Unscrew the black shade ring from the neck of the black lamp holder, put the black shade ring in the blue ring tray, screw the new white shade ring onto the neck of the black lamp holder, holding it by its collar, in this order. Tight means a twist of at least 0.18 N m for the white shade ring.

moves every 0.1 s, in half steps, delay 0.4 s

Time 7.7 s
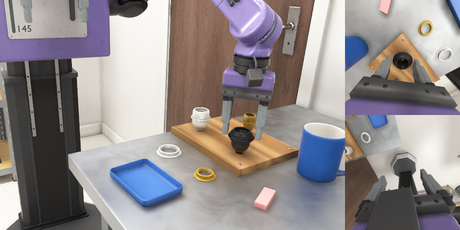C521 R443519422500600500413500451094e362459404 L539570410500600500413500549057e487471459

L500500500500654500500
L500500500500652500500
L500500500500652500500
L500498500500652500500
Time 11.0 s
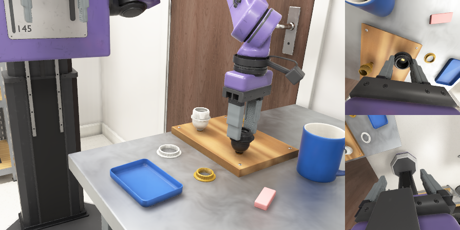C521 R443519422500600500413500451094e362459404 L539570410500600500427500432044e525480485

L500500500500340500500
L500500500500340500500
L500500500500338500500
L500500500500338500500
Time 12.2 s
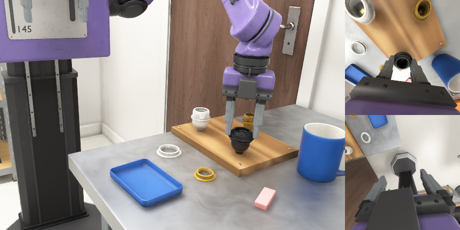C521 R443519422500600500413500451094e362459404 L539570410500600500600500501044e506468472

L500500500500338500500
L500500500500338500500
L500500500500340500500
L500500500500340500500
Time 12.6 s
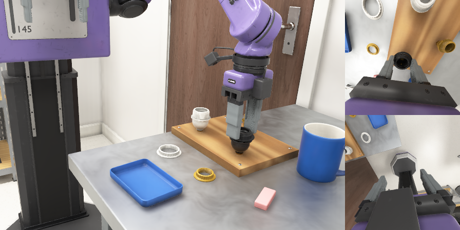C521 R443519422500600500413500451094e362459404 L539570410500600500561500579044e498468467

L500500500500340500500
L500500500500338500500
L500500500500338500500
L500500500500338500500
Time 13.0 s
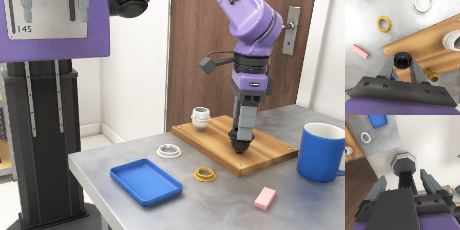C521 R443519422500600500413500451094e362459404 L539570410500600500477500597044e492469462

L500500500500338500500
L500500500500348500513
L500500500500388500500
hold
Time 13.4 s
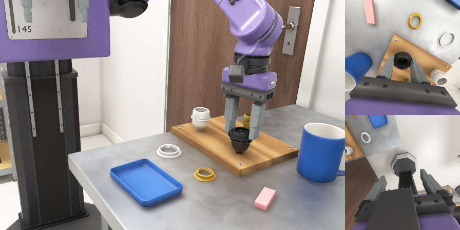C521 R443519422500600500413500451094e362459404 L539569410500600500410500543044e486471459

hold
L500498500500502500500
L500498500501548498500
L500498500501598498500
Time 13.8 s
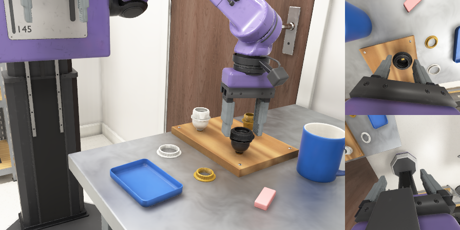C521 R443519422500600500413500451094e362459404 L539569410500600499403500475057e483473457

L500500500500638500500
L501500503500656500500
L502500501500660500500
L500500500500662500500
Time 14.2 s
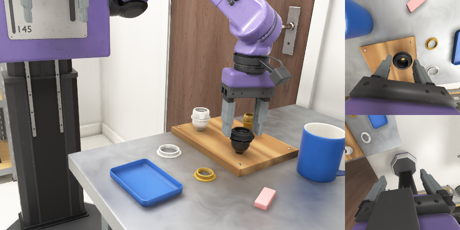C521 R443519422500600500413500451094e362459404 L539569410500600500400500492057e483472457

L500500500500662500500e531490520
L498500499500662500500
L500498500500660500500
L500498500500660500500
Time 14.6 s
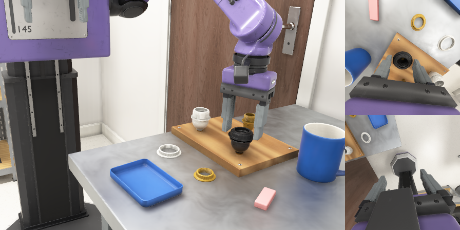C521 R444519422500600500413500451094e361459404 L539569410500600500430500571057e489470461

L500498500500662500500
L500500500500662500500
L500500500500662500500
L500500500500660500500
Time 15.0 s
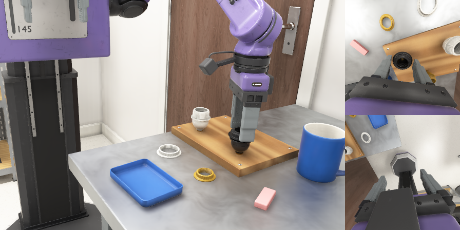C521 R443519422500600500413500451094e361459404 L539569410500600500512500599057e495468464

L500500500500660500500
L500500500500660500500
L500500500500662500500
L500500500500662500500
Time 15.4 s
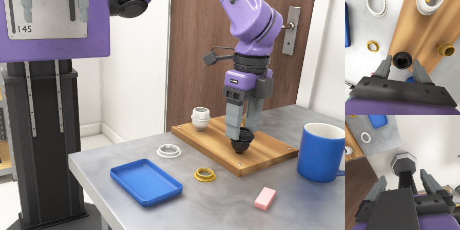C521 R443519422500600500413500451094e361459404 L539569410500600500585500553057e502468469

L500500500498662499500
L500500500498660499500
L500500500498660499500
L500500500500660500500
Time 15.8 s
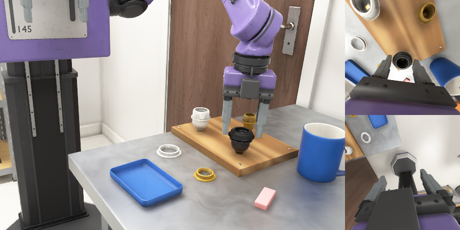C521 R443519422500600500413500451094e361459404 L539569410500600500594500467057e510470474

L500500500500662500500
L500498500500662500500
L500500500500662500500
L500500500498652499500e537536528
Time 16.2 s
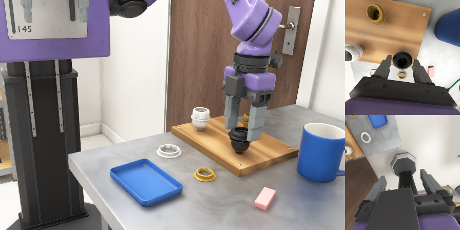C521 R443519422500600500413500451094e361459404 L539570410500600500533500406057e517473480

L500500500498610499500
L500500500498562499500
hold
hold
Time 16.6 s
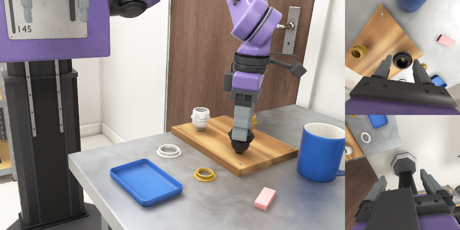C521 R443519422500600500413500451094e361459404 L539569410500600500447500415057e523478484

hold
hold
L500498500500500500473
hold
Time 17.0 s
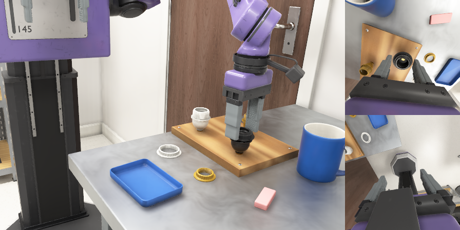C521 R443519422500600500413500451094e362459404 L539569410500600500426500432057e525480486

hold
hold
L500498500500474500500
L500498500500426500500
L500498500500380500500
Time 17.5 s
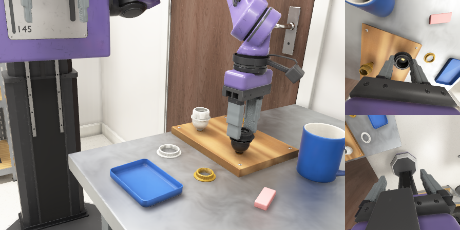C521 R444519422500600500413500451094e362459404 L539569410500600500426500432044e525480486

L500498500500352500500
L500498500500342500500
L500498500500340500500
L500498500500340500500e461472473
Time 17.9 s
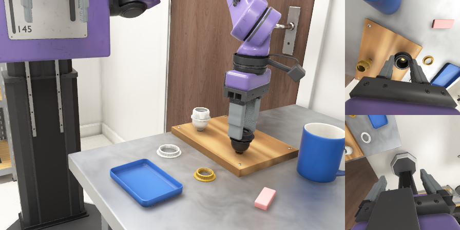C521 R444519422500600500413500451094e362459404 L539569410500600500450500414044e523478484

L500498500500340500500
L500498500500340500500
L500498500500338500500
L500498500500338500500
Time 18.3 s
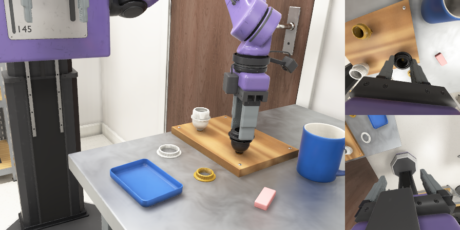C521 R444519422500600500413500451094e362459404 L539569410500600500534500406044e517473480

L500498500500340500500
L500498500500340500500
L500498500500340500500
L500498500500340500500
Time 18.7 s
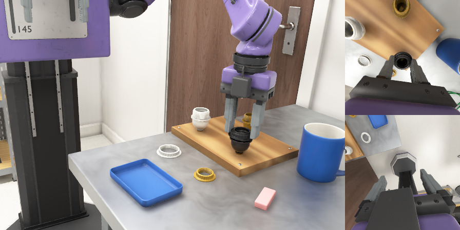C521 R443519422500600500413500451094e362459404 L539569410500600500595500468044e510469475

L500498500500340500500
L500498500500340500500
L500498500500340500500
L500498500500340500500
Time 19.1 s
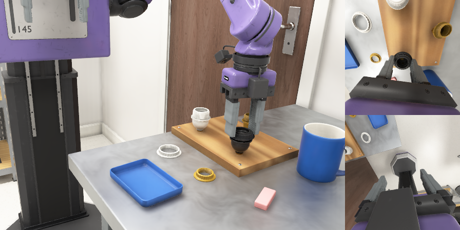C521 R443519422500600500413500451094e362459404 L539569410500600500585500553044e502468469

L500498500500340500500
L500498500500340500500
L500498500500340500500
L500498500500340500500
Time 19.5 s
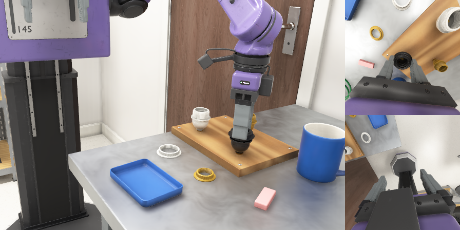C521 R444519422500600500413500451094e362459404 L539569410500600500512500599044e494468464

L500498500501338498500
L500498500501338498500
L500498500501338498500
L500498500500366500513
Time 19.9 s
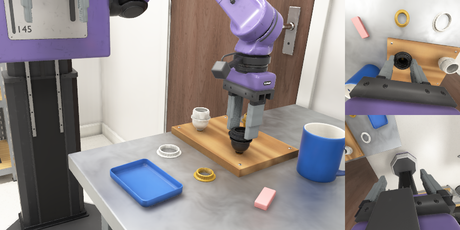C521 R444519422500600500413500451094e362459404 L539569410499600500431500572044e488470460

L500498500500414500500
L500500500500460500500
hold
L500500500500524500500
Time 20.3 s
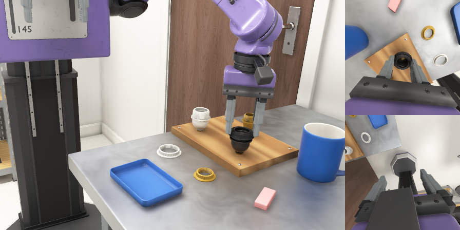C521 R444519422500600500413500451094e362459404 L539569410500600500400500493058e484472457

L499500502500574500500
L499498502500620500500
L499500502501648498500
L500500500500658500500e526486518
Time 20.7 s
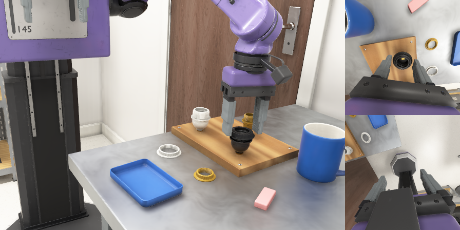C521 R443519422500600500413500451094e362459404 L539569410500600500403500477057e483473457

L500500500500660500500
L500500500500660500500
L500500500500660500500
L500500500500660500500
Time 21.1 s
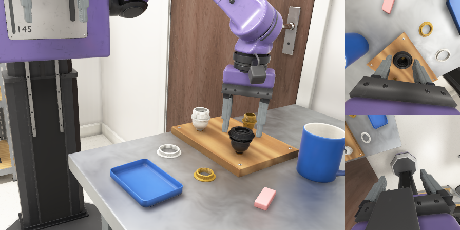C521 R443519422500600500413500451094e362459404 L539569410500600500412500547057e487470460

L500498500500662500500
L500498500500660500500
L500498500500660500500
L500500500500660500500
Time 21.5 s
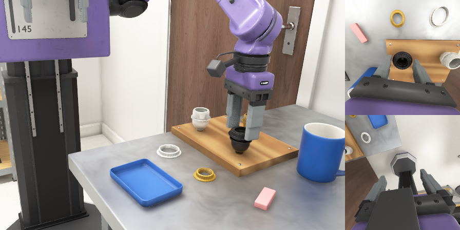C521 R443519422500600500413500451094e362459404 L539569410500600500480500598057e492468463

L500500500500660500500
L500500500500660500500
L500500500500660500500
L500500500500660500500
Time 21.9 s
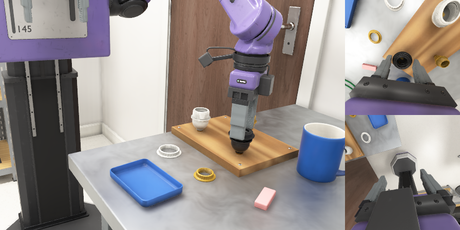C521 R443519422500600500413500451094e362459404 L539569410500600500564500577057e499467468

L500500500500660500500
L500500500500660500500
L500500500500660500500
L500498500500660500500
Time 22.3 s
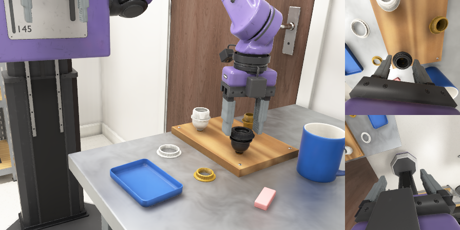C521 R443519422500600500413500451094e361459404 L539569410500600500600500499057e507468473

L500498500498660499500
L500500500498660499500
L500500500500660500500
L500500500500660500500
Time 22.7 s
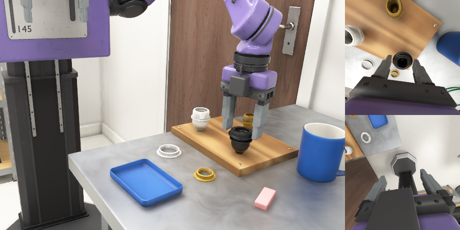C521 R443519422500600500413500451094e361459404 L539569410500600500562500421057e515471478

L500500500500660500500
L500500500498634499500
L500500500500586500500
L500498500500540500500
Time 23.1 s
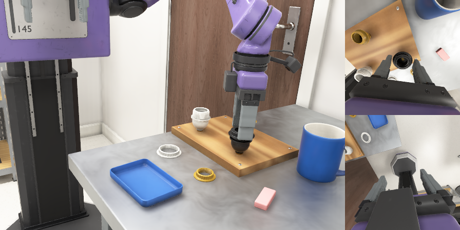C521 R443519422500600500413500451094e361459404 L539569410500600500478500402057e521476483

L500500500500512500500
hold
hold
L500500500500500500473
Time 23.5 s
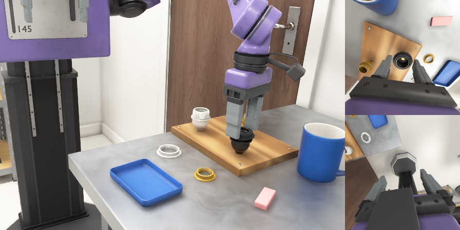C521 R444519422500600500413500451094e362459404 L539569410500600500427500431057e525479485

hold
hold
hold
L500500500500492500500
